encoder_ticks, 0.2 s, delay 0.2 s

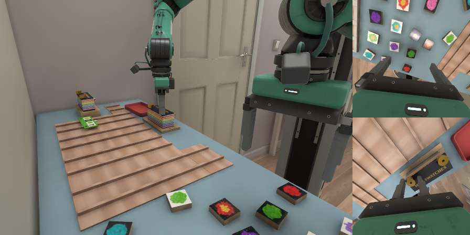R joints 6 67 -50 113 47 -64 -95, 344 -392 74, 0 0 -100, -64 -77 0, 34. L joints 38 23 -66 97 44 -94 62, 496 66 138, 0 0 -100, 0 -100 0, 110. Torso joints 869. Base. Camera 816 143 304, -67 -66 -34, -70 71 0
2115,2812,1474,3335,2584,1322,969,34,2483,2308,1301,3157,2545,977,2756,110,869,0,0,2048

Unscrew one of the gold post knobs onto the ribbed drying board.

2042,2780,1573,3336,2566,1284,1504,34,2483,2308,1301,3157,2545,977,2756,110,869,0,0,2048
